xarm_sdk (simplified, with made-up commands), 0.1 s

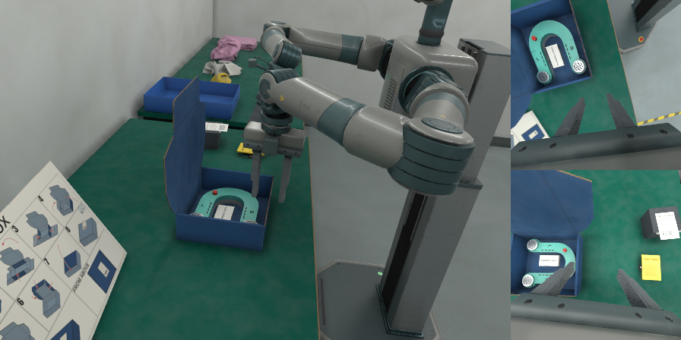R 530 14 208, 34 1 -94, -15 -99 -7, 104. L 446 401 215, 0 0 -100, -99 15 0, 54. Base. Camera 434 1195 715, 5 -87 -48, -99 -10 8
right.set_servo_cartesian([530.5, 14.5, 208.1, -175.8, -19.7, -10.0])
right.set_gripper_position(693)
left.set_servo_cartesian([446.4, 400.8, 214.8, 180.0, 0.3, -98.8])
left.set_gripper_position(356)
base.move(0.0, 0.0, 0.0)

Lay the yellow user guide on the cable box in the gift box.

right.set_servo_cartesian([534.2, 18.0, 205.6, -176.1, -19.5, -9.9])
left.set_servo_cartesian([450.2, 404.1, 211.5, 179.9, 0.0, -98.7])
base.move(0.9, 0.2, 0.1)
